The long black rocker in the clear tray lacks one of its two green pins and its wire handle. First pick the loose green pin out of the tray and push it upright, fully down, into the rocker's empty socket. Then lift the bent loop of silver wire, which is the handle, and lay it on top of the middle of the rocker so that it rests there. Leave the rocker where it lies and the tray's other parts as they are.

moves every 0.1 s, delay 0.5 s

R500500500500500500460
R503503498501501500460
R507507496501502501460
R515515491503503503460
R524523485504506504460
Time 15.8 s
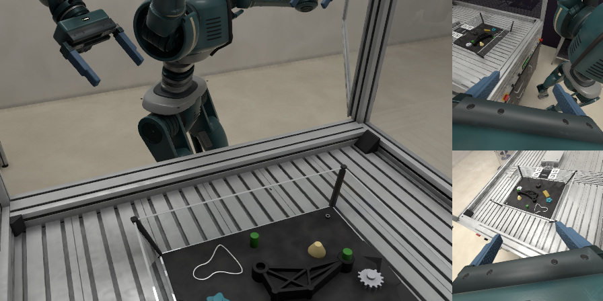C534 R448583444565564459446501416110e476523497 L561582565444559441438517576110e576597654

R531530481506508505460
R534533480506508506467
R535534480506508506500
R535535479506509506500
R535535479507509506500
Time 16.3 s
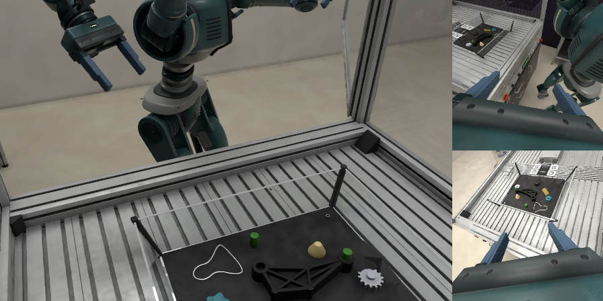C534 R453587441562567459443502418077e480524496 L561582565444559441437517576110e576597654

R536534479507509506500
R536534479506509506500
R535534479506509506500
R535534478506509506500
R536534478506509506500
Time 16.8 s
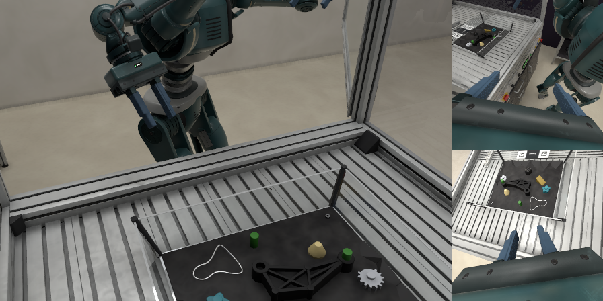C534 R472605430548578459431504428039e500536495 L561582565444559441437517576110e576597654

R536534479506509505500
R536533479506509505500
R535533479506508506500
R535532480506508506500
R529527483505507505500
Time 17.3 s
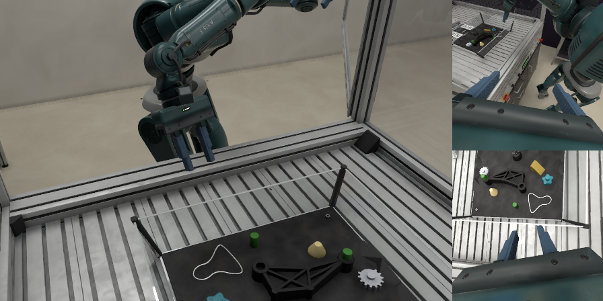C534 R491624418532587463419504441039e516553496 L561582565444559441437517576110e576597654

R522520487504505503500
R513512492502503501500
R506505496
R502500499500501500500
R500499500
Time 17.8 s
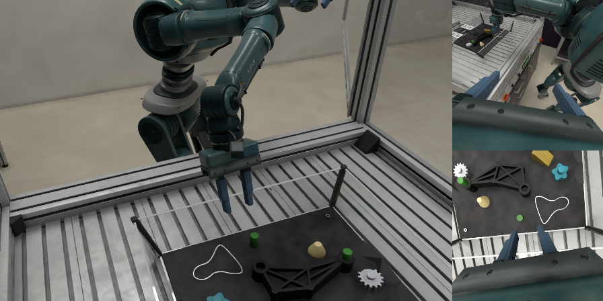C534 R510642407516594470411501455039e523571494 L561582565444559441437517576110e576597654

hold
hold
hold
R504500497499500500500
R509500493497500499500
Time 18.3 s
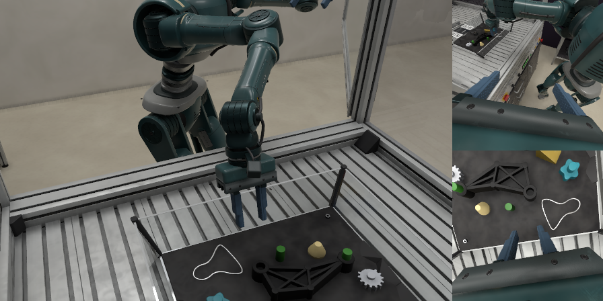C534 R515646404513595472409500459039e523577491 L561582565444559441437517576110e576597654

R516499488494500498500
R523499483492500496500
R529499479490500496500
R531499477490501496500
R528498480491501496500
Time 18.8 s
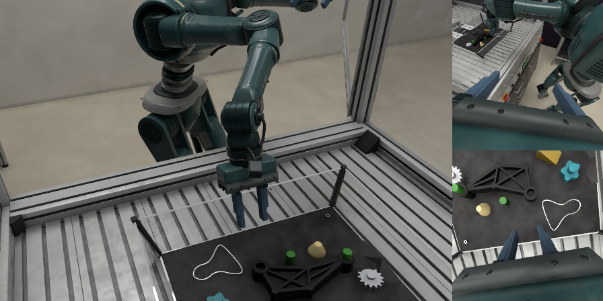C534 R516646404513595471409500459039e523578492 L561582565444559441438517576110e576597654

R520499485493500496500
R511499491495500498500
R504500496
hold
hold
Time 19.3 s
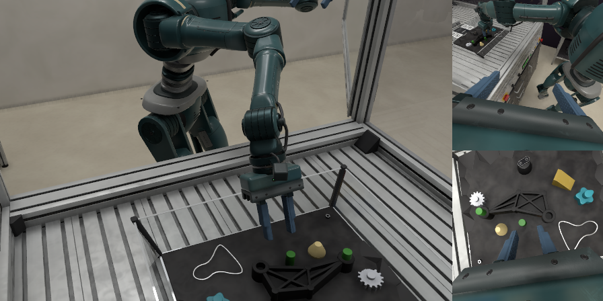C534 R530646394519588457409500459039e523582491 L561582565444559441438517576110e576597654

R500500500
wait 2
R499504499500500499494
R499508497
R499513497500500500500
R500516499
R500517500
R500515500
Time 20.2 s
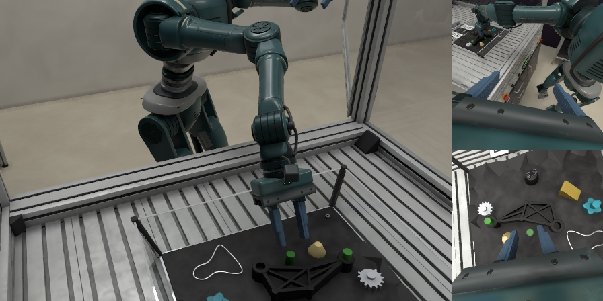C534 R535645390521585452409500460039e523584491 L561582565444559441437517576110e576597654

R500509500
R499504500
R500501500
hold
hold
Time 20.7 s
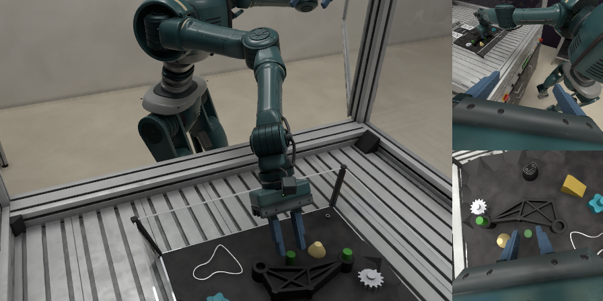C534 R534652390521585452409500459033e522588489 L561582565444559441437517576110e576597654

hold
R500500500500500500466
hold
hold
hold
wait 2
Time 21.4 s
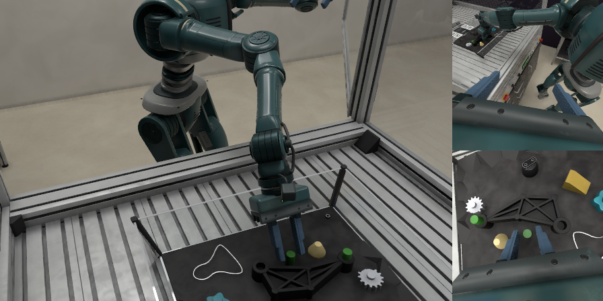C534 R534655389522585452409500459033e522589489 L561582565444559441438517576110e576597654

R500497500
R500492500e500493500
R499484500e500486502
R497475501e501483504
R491474501497500499500
